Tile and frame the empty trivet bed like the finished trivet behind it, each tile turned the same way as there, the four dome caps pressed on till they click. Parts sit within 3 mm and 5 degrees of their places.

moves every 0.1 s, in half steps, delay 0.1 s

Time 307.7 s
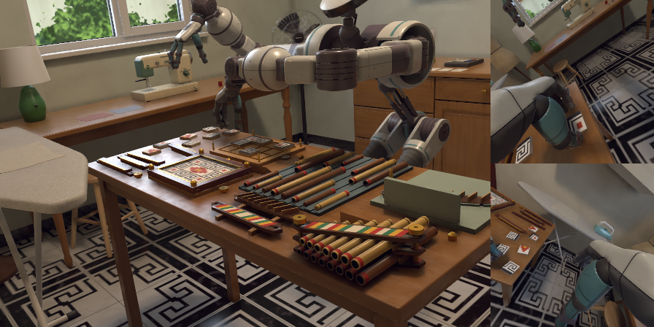C518 R437552775501600500417500444119t521486652i530630654m506630655e510563867 L476608705500600500566500425057t521481653i530404654m505403654e561549594

L500526500
L500516500
L500508500
hold
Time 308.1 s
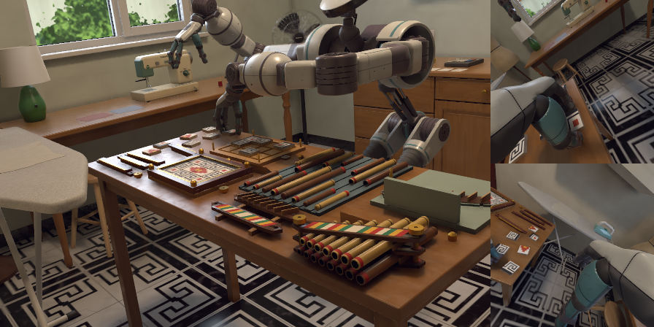C518 R437552775500600500417500444119t521486652i530630654m506630655e510562866 L476613705500600500566500425057t521481653i530404654m505403654e561553594

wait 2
Lt500496500i500503500m500503500
L500502500t500493500i500506500m500507500
Lt500490500i500510500m500510500
Lt500499500i499500500m501500500
Lt500496500i499500500m500499500
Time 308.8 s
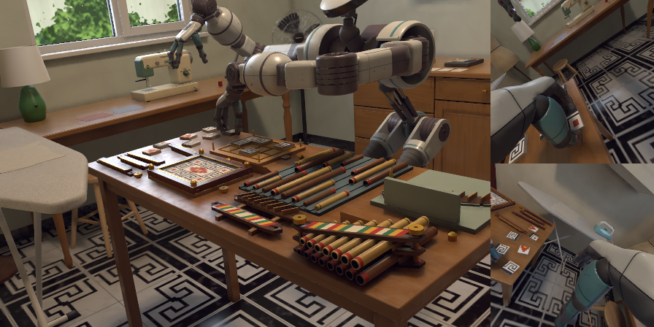C518 R437552775500600500417500444119t521486652i530630654m506630655e510562867 L476612705500600500566500425047t521477653i530409654m505409655e561553594

Lt500492498i500502499m500500499
Lt501490498i500505499m500502499
Lt501490498i500507499m500505499
L500500500
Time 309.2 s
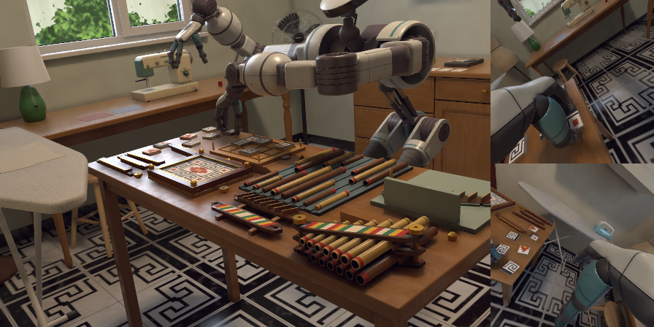C518 R437552775500600500417500444119t521486652i530630654m506630655e510562867 L476613705500600500566500425046t522474653i530408654m506408654e561553594

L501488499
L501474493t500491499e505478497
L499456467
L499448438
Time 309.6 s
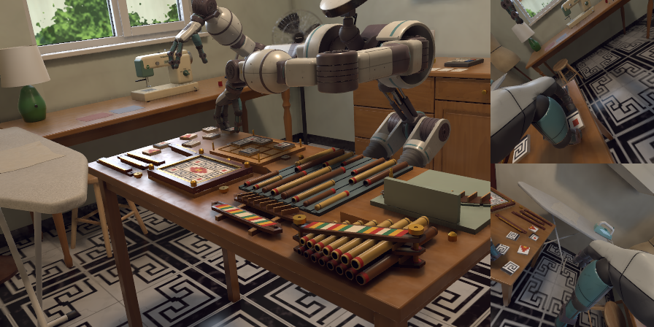C518 R437552775501600500417500444119t521486652i530630654m506630655e510562867 L476609704500600500566500425046t522475653i530409654m506409654e561551594

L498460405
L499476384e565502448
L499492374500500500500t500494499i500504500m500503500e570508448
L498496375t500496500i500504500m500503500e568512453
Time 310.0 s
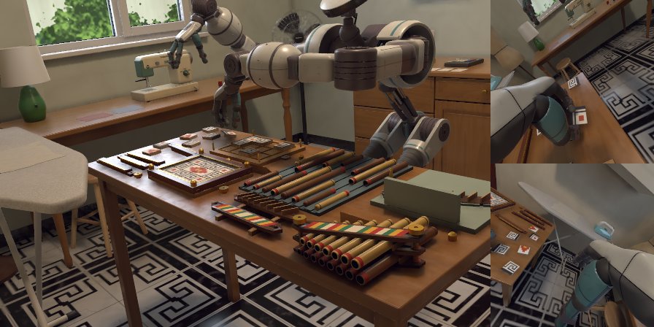C518 R437552774501600500417500444119t521486652i530630654m506630655e510563867 L476602683500600500566500425032t522466652i529414653m506412654e572549585

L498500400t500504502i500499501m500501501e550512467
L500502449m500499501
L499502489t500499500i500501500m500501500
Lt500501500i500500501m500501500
